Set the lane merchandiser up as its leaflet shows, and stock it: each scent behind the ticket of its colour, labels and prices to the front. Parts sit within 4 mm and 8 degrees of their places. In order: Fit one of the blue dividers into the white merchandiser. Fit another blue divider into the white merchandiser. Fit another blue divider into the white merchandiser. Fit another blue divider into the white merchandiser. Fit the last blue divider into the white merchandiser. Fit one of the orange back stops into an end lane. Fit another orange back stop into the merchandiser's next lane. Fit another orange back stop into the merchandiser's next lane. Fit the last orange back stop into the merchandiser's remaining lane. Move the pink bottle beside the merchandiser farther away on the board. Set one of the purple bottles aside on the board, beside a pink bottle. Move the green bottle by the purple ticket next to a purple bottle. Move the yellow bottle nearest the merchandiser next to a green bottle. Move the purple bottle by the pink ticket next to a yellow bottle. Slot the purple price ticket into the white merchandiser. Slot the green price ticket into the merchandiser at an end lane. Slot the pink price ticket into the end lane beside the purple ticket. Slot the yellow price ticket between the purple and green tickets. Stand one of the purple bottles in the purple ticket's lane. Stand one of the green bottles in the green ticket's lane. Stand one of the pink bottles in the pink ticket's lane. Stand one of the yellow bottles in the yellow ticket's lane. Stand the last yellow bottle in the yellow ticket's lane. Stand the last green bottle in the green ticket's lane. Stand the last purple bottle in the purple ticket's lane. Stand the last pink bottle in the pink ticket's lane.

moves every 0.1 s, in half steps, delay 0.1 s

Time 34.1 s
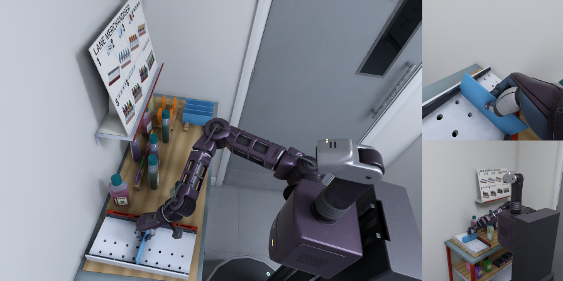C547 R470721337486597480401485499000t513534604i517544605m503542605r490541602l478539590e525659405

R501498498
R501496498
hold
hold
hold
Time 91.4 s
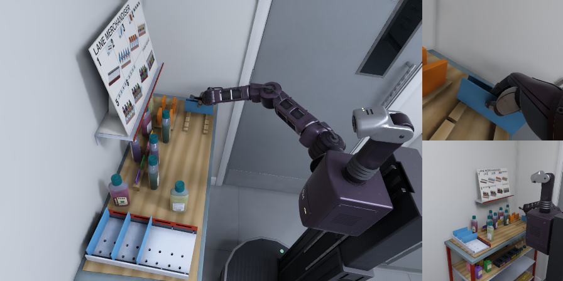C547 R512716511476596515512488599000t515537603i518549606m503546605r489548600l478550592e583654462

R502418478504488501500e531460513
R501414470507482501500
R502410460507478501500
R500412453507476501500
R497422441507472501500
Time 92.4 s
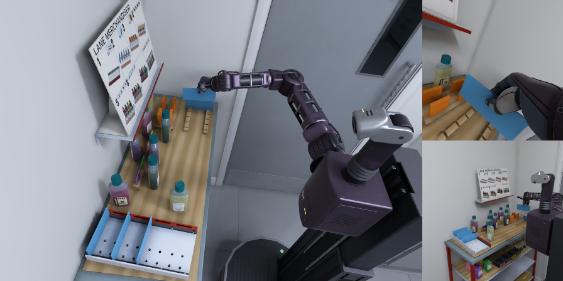C547 R510679484468594512472479594000t516540602i518552607m505547605r489550602l477552592e598641466

R484488406500472500500e495492496
R483486405498470499500e488490493
R480484405498470499500e484486492
R480484405500470500500e479484491
R481486404500472500500e478484489
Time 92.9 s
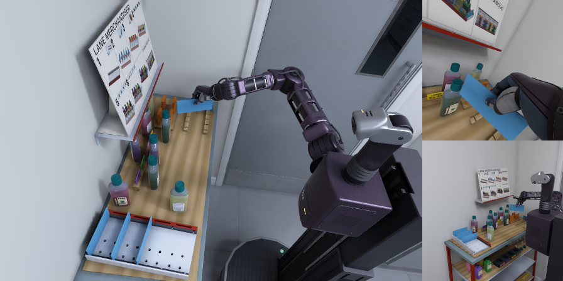C547 R505675459466594503448479583000t516540602i518552607m505547605r489550602l477552592e594638464

R483490408498472499500e478486489
R484488406497472500500e475486487
R484486406499472502500e472484484
R485488405500474500500e468482482
R487490403500474500500e465482479
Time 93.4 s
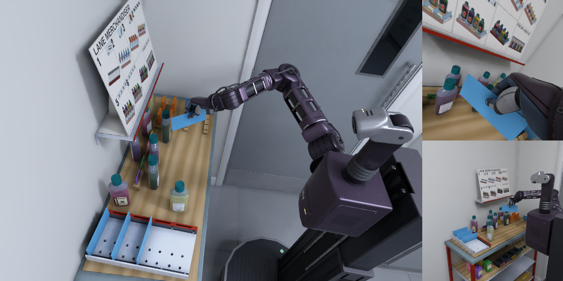C547 R500672434467594494429479567000t516540602i518552607m505547605r489550602l477552592e586633460

R489492403500476500500e464482475
R488492405500478500500e463482472
R489492403500478500500e459484468
R489494400500478500500e457484464
R491498401499480502500e457484461
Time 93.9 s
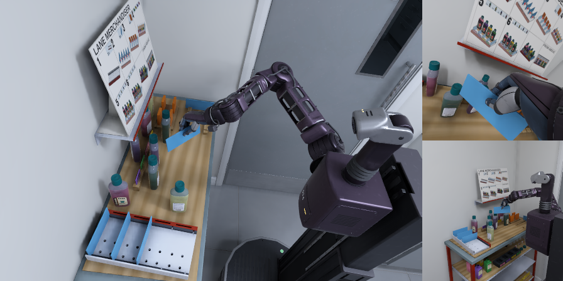C547 R497671409469594488416479550000t516540602i518552607m505547605r489550602l477552592e575628451

R491500404499480502500
R494500404500480500500
R494500404500482500500
R494500401500482500500e457488449
R494500401500482500500e459488446
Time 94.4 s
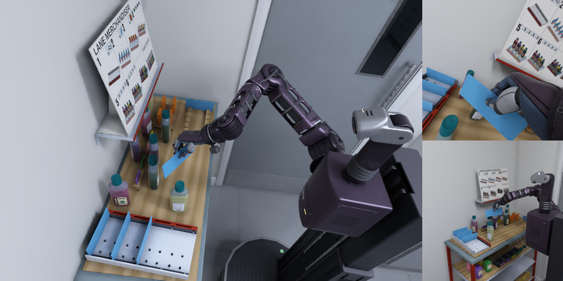C547 R494671383472594482408479534000t516540602i518552607m505547605r489550602l477552592e563626438

R494500404500482500500e462492445
R495498405499482502500e465496442
R494498404499482502500e466498441
R494502404500482500500e466502438
R494516407500484500500e466510438
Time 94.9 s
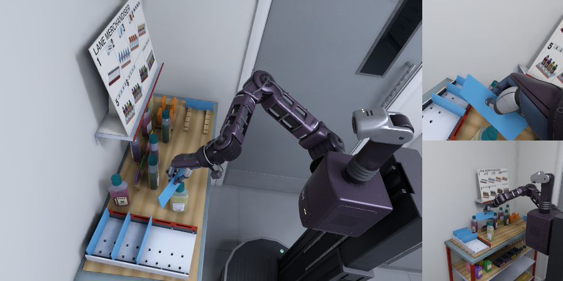C547 R492671357475594477404479519000t516540602i518552607m505547605r489550602l477552592e553624422

R496530411499486502500e467520439
R496550427499488502500e470532449
R496566445500490500500e473542460
R498580462e474550468
R500590474e478558474
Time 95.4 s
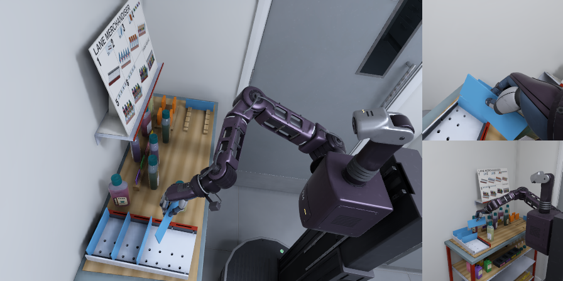C547 R491684338478594475402480508000t516540602i518552607m505547605r489550602l477552592e545633409

R501586480e481556479
R501578486e486552483
R503564490e489542488
R504550495e494536492
R503534497e497524497
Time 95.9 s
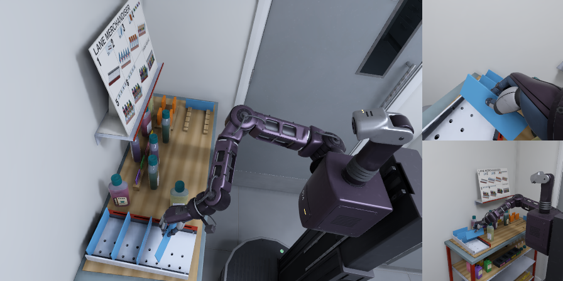C547 R491704334478594475402479508000t516540602i518552607m505547605r489550602l477552592e541646405

R501522498
R500508500
R501502498
hold
hold
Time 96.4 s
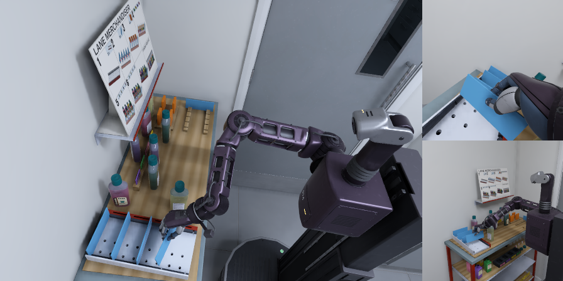C547 R490708334478594475402479508000t516540602i518552607m505547605r489550602l477552592e541648404

R501500498499498502500
hold
R503502500500496503500
R503504500501494506500
R502506501499492507500
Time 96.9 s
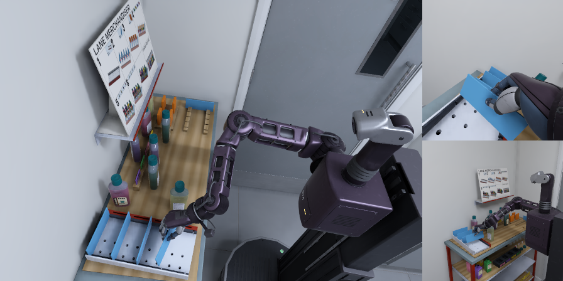C547 R490709334477594474403477505000t516540602i518552607m505547605r489550602l477552592e541649405

R502508501498490509500
R502510501498488509500
R500512503498488509500
R502510501498488509500
R502508501498488509500
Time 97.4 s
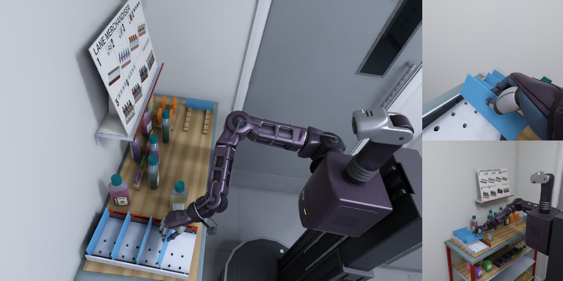C547 R490712335472591469405469495000t516540602i518552607m505547605r489550602l477552592e542653410

R502508501498490506500
R502506501498494506500
R501502498499496504500
R503502497
Re498496499
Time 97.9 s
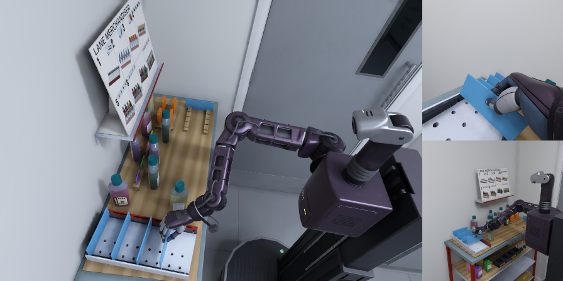C547 R490713335470589467407465490000t516540602i518552607m505547605r489550602l477552592e542656412

hold
hold
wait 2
R503500500
R504504498500498503500
R504510498
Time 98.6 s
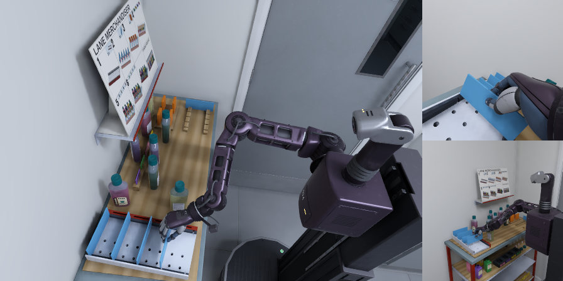C547 R490714335470589466407465490000t516540602i518552607m505547605r489550602l477552592e542656412

R504512498
R504510498
R504506498
hold
R501500498
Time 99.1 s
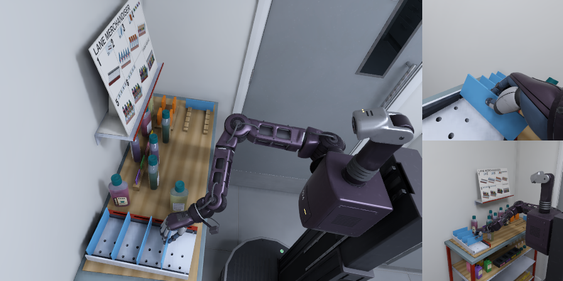C547 R490716335470589466407464489000t516540602i518552607m505547605r489550602l477552592e542659412

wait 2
R501498496
hold
R501498496
hold
R501502498
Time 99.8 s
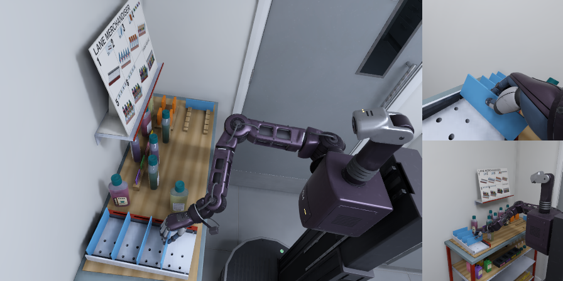C547 R490716334470589466407464489000t516540602i518552607m505547605r489550602l477552592e542659411

hold
R501504498
R501506498
R501506498
R501504498
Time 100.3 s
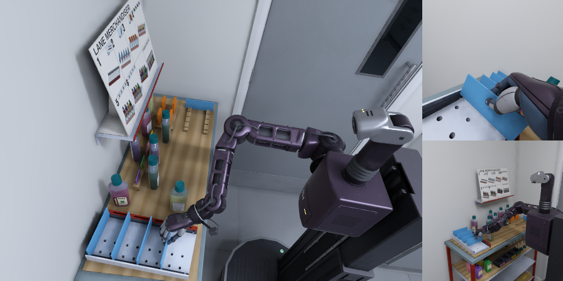C547 R490718334470589466407464489000t516540602i518552607m505547605r489550602l477552592e542660411

hold
hold
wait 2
R501502498
R501506498499500502500
R503508497
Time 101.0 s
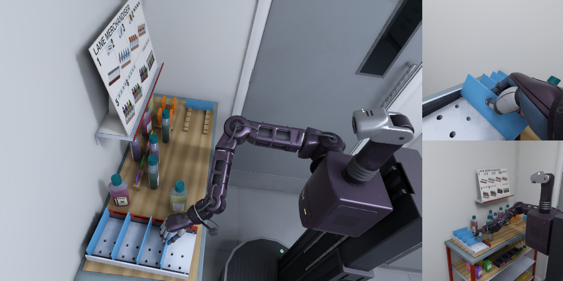C547 R490719334470589466407464489000t516540602i518552607m505547605r489550602l477552592e542661411

R503510500
R503510500e500502497
R501506498
R501504498
hold
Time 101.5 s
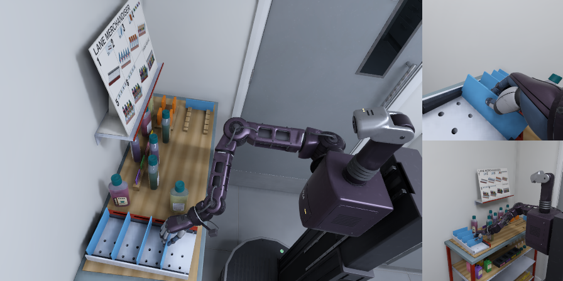C547 R490721334469589466407464489000t516541602i518552607m505547605r489550602l477552592e542662411

hold
R501502498
hold
Rt499514492i500491497m500493496
Rt500505498i500497499m500497499
Rt500499500i500501500m500501500r500501500l500501500
Rt500497500i499503500m500503500r500504500l500504500
Rt499495500i499505500m500505500r500506500l500506500
Rt497483502i500509499m500512500r500509500l500509500
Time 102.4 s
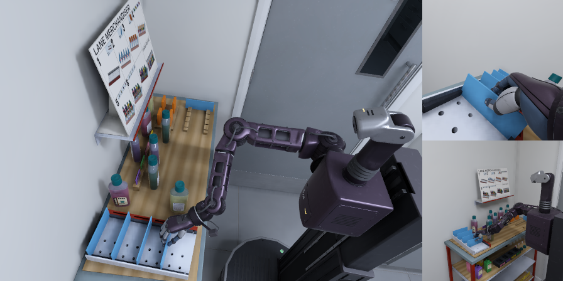C547 R490721335469589466407464489002t517538602i517556607m505551605r489554602l477555592e542662411

Rt496482502i500505498m499510500r500506500l500505500
Rt497486502i500502499m499505500
Ri500499499m499500500
Ri500498500
Rt499499500
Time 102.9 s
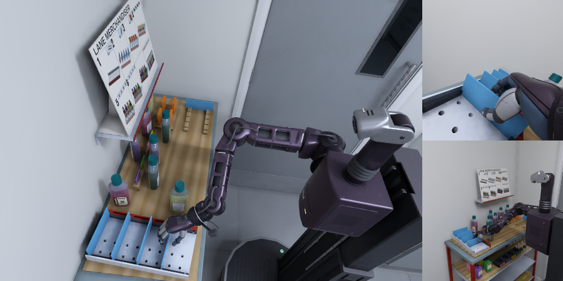C547 R490721334469589466407464489026t513520604i517559605m504559605r489559602l477560592e542662411

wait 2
R501492498
R501482498
R501468498
R501454498
R501438498501502498500
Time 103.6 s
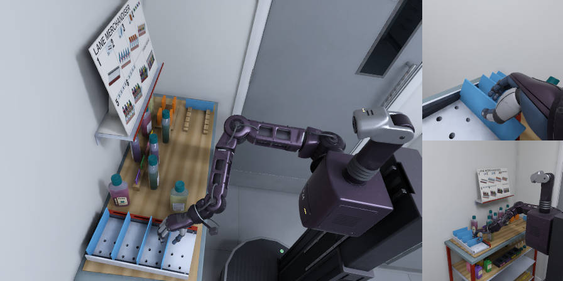C547 R490715335469589466407464489026t513520604i517559605m504559605r489559602l477560592e542658412

R501424498501504496500e501432498
R504414508502512491500e506416499
R507410519503518487500e513412503
R508414528503524484500e517416504
R507420532503526481500e520424501
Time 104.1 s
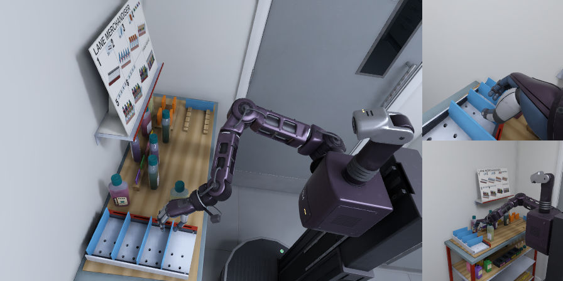C547 R491693339473592471404472501026t513520604i517559605m504559605r489560602l477560592e545638413

R507426539504528480500e522434508
R506432549503528481500e526442516
R508446566501528486500e528456529
R506458580502528488500e531468541
R507474589502526494500e530482548
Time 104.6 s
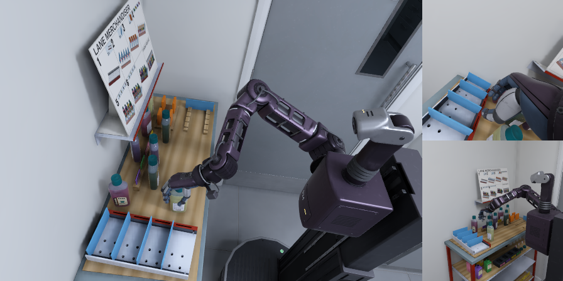C547 R493677354481595477404487526026t513520604i517559605m504559605r489560602l477560592e552624419

R508488590503524497500e531490554
R508496590501522498500e531496557
R508496590500520500500e532500555
R508498590500520500500e535502555
R508500590501520498500e536506551
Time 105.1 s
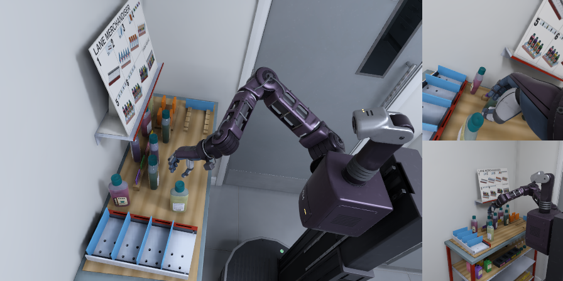C547 R495676380478596482411488545026t513520604i517559605m504559605r489560602l477560592e561623434

R510500589501522498500e537506549
R511498590502522501500e539508548
R510498591502522501500e541508547
R510498591500520500500e540510543
R512498593501522498500e541512542
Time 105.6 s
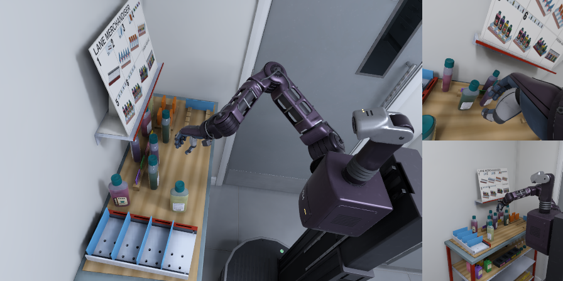C547 R497675405474596486422488561026t513520604i517559605m504559605r489560602l477560592e571626447

R513500591501522498500e540514536
R513504591500522500500e539516535
R513506591500524500500e539518532
R514506592502526501500e535518529
R516508591503524500500e535518527
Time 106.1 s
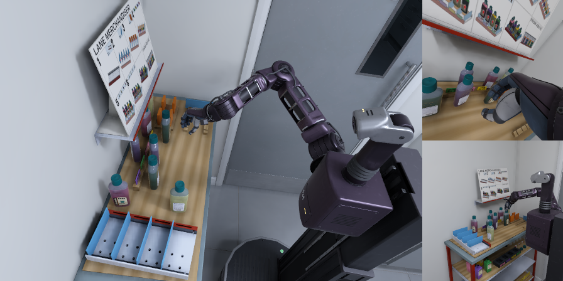C547 R500677431472596492437488577026t513520604i517559605m504559605r489560602l477560592e582630456

R516508591501524498500e534518525
R516508591500526500500e530518520
R513508591502526501500
R513510588502526501500
R514512590500528500500
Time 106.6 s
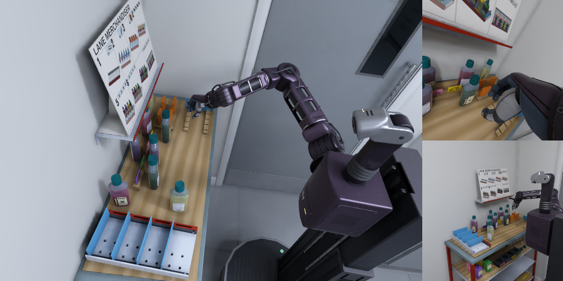C547 R503679456471596499456488589026t513520604i517559605m504559605r489560602l477560592e589635461

R516514591501528498500
R516514591503526500500e512510507
R515514588502526501500e511508506
R517510589502526501500e506510505
R517512589500526500500e500512503
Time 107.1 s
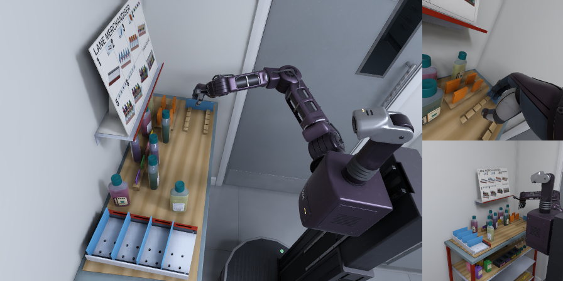C547 R507683481472596506479488597026t513520604i517559605m504559605r489560602l477560592e592638464

R515514588500526500500e494512501
R515518585503526500500e490512500
R515528582503524500500e484516497
R513540578502522501500
R510552573502518501500
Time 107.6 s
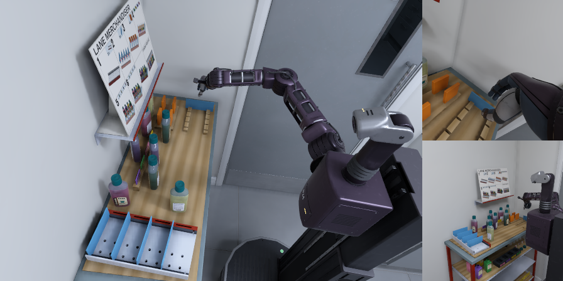C547 R511690505474596512501488599026t513520604i517559605m504559605r489560602l477560592e589642463

R508562569502516501500
R507564555502512501500
R508562540500508500500
R507554529
R506544521502502501500
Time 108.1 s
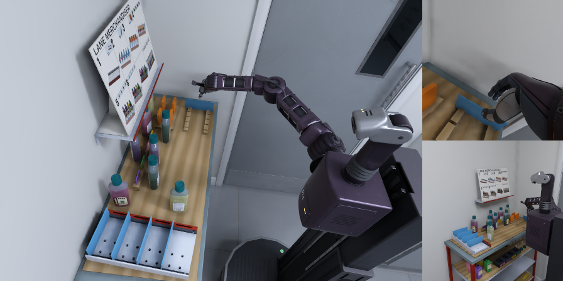C547 R513707519476596514511489599026t513520604i517559605m504559605r489560602l477560592e582652461

R504530514
R502518507
R502508501
R503500500500502500500
hold
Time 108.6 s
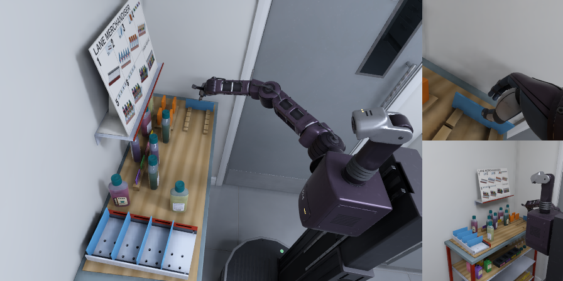C547 R514712522475596515512488599026t513520604i517559605m504559605r489560602l477560592e580655460

hold
R501502496
R501508496
R503514497
R501520498
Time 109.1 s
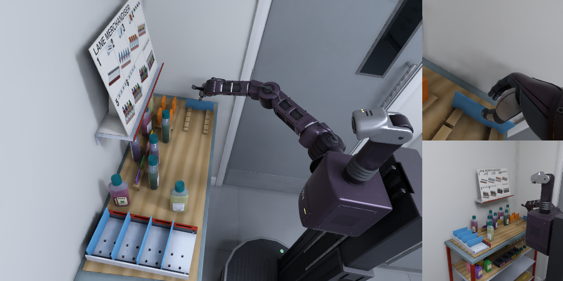C547 R514714522476596515512488599026t513520604i517559605m504559605r489560602l477560592e579656460

R501526498
R500532497
R501530498
R501524498
R503516497
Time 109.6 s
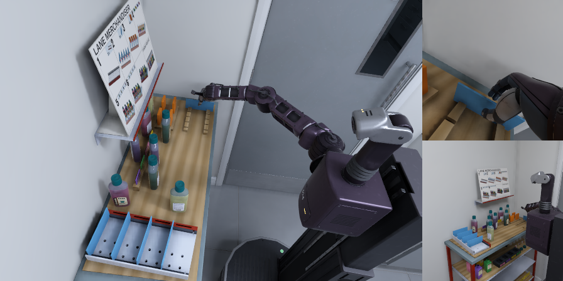C547 R514722522476596514513488599026t513520604i517559605m504559605r489560602l477560592e577661458

R501510496
hold
hold
hold
Rt501511500i501492500m499491501
Rt503521497i500485496m500485495
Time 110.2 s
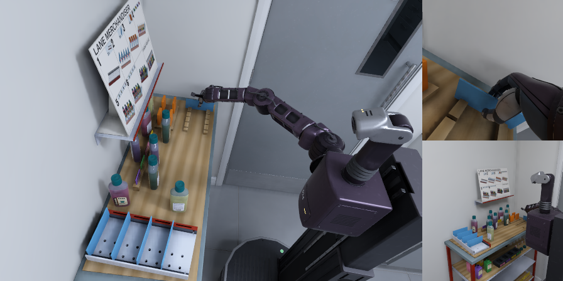C547 R513723522476596514512488599023t513522604i518557606m504557606r489560602l477560592e576662458

Ri500484496m500485494
Ri499485494m501486492
Rt501511497i499486494m501486492
Rt501517495i499485492m501486490
Ri498485491m501486490
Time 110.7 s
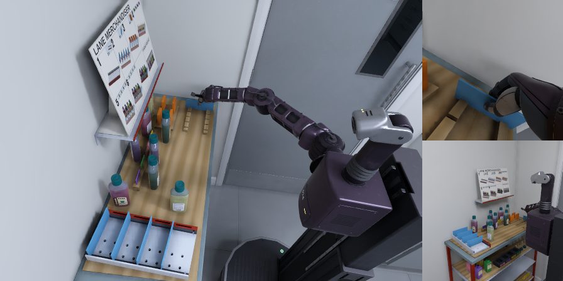C547 R513723522476596514512488599000t514531605i518543602m503543601r489560602l477560592e576662458

Ri499485490m501486489
Rt502519493
Ri498485490m501487489
hold
hold
R503492500
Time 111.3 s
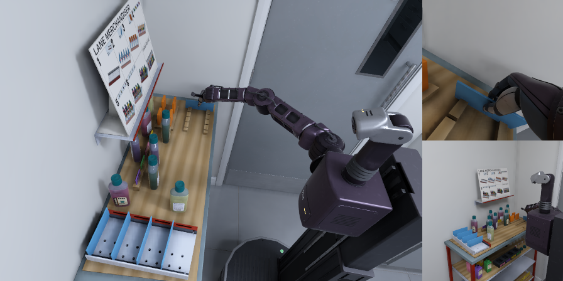C547 R513723522475596514512489599000t514529606i518540600m504541599r489560602l477560592e576662458

R503482500
R503466497
R503452497
R503438497500498500500
R502426491496494499500
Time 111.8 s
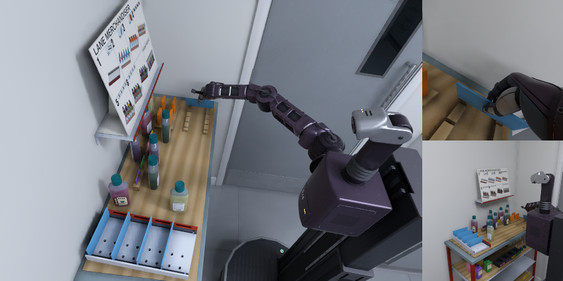C547 R514716522476596514512488599000t514527606i518538599m504538597r489560602l477560592e579657460

R498416480489486501500
R499414470483480502500e535454514
R498414462480476502500e532456511
R494418456480472502500
R491424445482470500500
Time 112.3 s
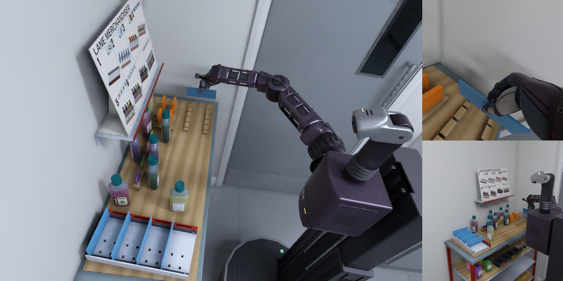C547 R513694516474597498496501600000t514527606i518538599m504538597r489560602l477560592e588646463

R490432434483470499500
R488446423487470500500
R489460413492470501500
R487474406496472499500
R485484402498474499500e512488502
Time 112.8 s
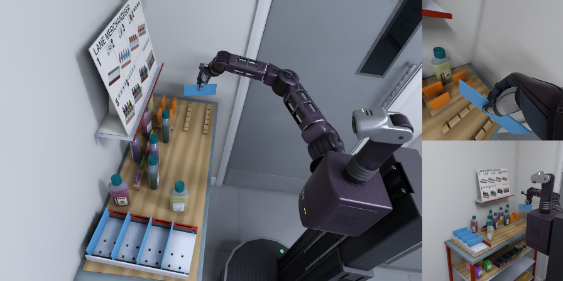C547 R510679496477595480469512594000t514527606i518538599m504538596r489560602l477560592e593642465

R482488399497474500500
R485488399497474500500
R485486402500474500500
R485486402500474500500
R484488404498474499500e486486491
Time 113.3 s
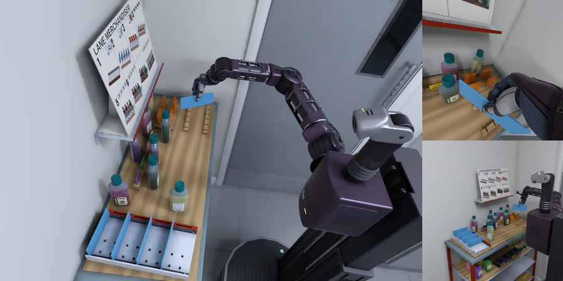C547 R505676470482595475447512584000t514527606i518538599m504537596r489560602l477560592e593639464

R484488404498474499500e482484490
R485488402500474500500e481486489
R486488400500474500500e477486486
R488488402499476502500e476486485
R488490402497476500500e473486483
